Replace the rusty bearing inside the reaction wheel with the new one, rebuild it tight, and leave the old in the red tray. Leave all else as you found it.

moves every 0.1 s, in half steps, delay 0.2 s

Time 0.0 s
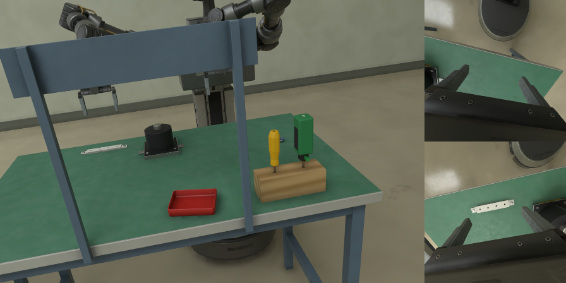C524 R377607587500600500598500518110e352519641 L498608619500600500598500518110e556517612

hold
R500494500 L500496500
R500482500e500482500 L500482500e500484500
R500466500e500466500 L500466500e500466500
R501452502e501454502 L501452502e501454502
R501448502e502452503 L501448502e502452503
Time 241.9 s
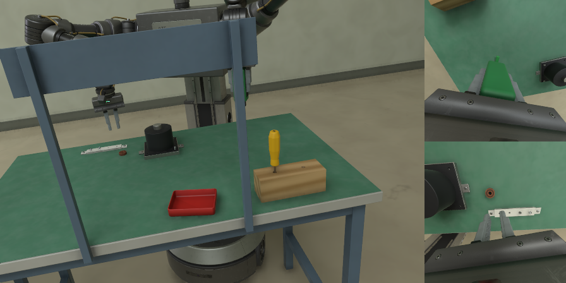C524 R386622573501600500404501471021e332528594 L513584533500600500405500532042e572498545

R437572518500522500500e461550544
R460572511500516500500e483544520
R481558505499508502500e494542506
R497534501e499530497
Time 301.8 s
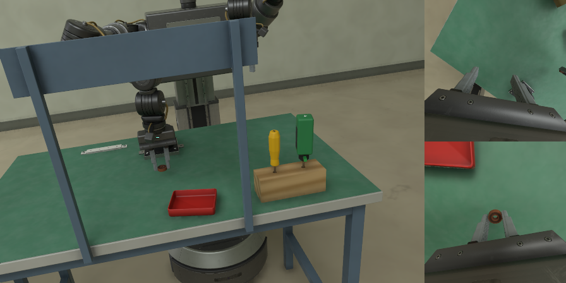C524 R452631499500600500403500474029e403530518 L523577563500600500427500432072e579486581

R497500499 B506500537
B504500523
R494500500 L494498500
R494500502
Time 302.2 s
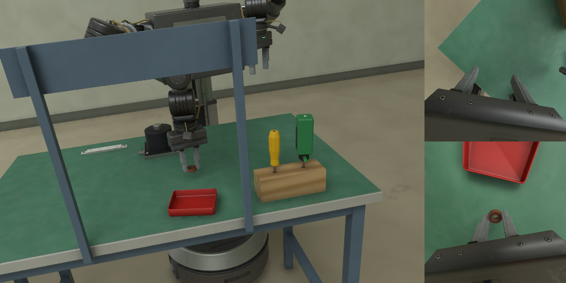C524 R471631495500600500407500463029e419530508 L534577567500600500435500424072e587486592

hold
hold
hold
R501498478
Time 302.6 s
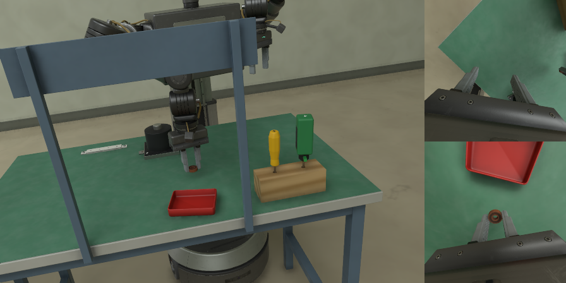C524 R470631496500600500407500463029e419530508 L533577567500600500435500424072e587486592

R500494451
R498492425
R499492408
R499490397
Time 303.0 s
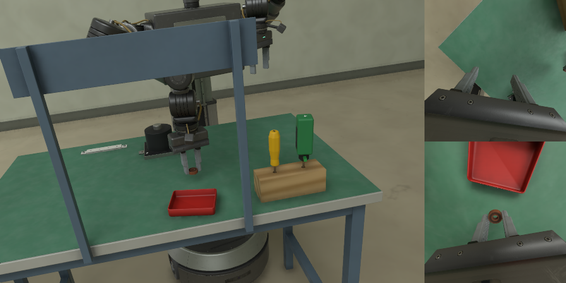C524 R470630487500600500407500463029e421530508 L533577567500600500435500424072e587486592

R501488403e545522502
R501490422
R501494445
R499498471
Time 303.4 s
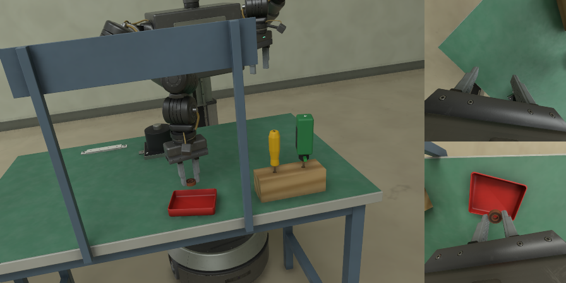C524 R470628467500600501407500463029e430534508 L533577567500600500435500424072e587486592

R499498490
hold
hold
hold
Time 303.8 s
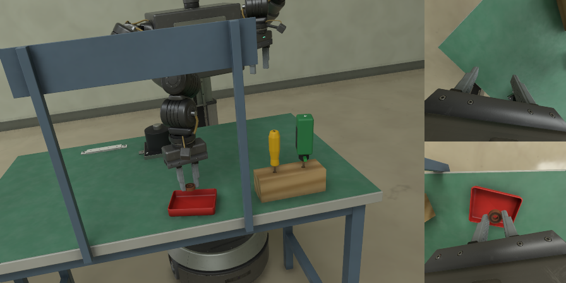C524 R470628463500600500407500463029e433535509 L533577567500600500435500424072e587486592

R504522505
R506546511
R503560509
R501558504
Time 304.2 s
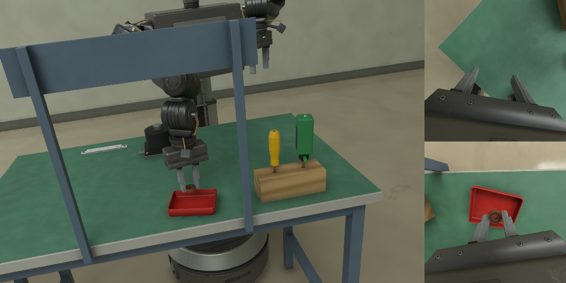C524 R470633464500600500407500463029e434538509 L533577567500600500435500424072e587486592

R501544502
R500526500
R500510500
R501504502500500500519
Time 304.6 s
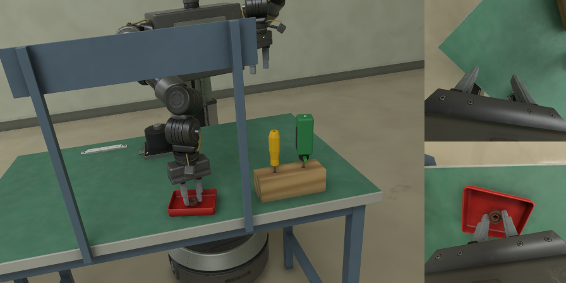C524 R470642465500600500407500463029e435544509 L533577567500600500435500424072e587486592

hold
hold
hold
hold
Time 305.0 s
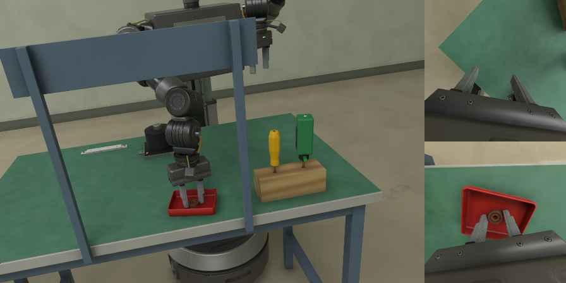C524 R471643465500600500407500463048e435545509 L533577567500600500435500424072e587486592

hold
R500478500
R498452501
R497426503
R492410507
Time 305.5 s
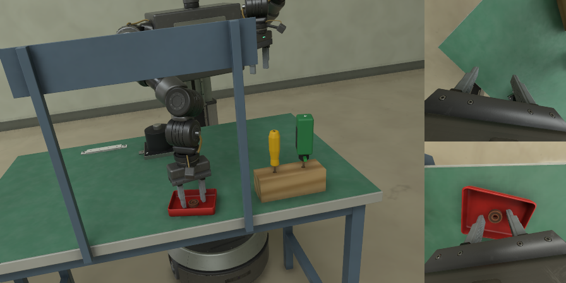C524 R471640465500600500407500463048e434542508 L533577567500600500435500424072e587486592

R480404515
R467412526
R451428537
R443442544
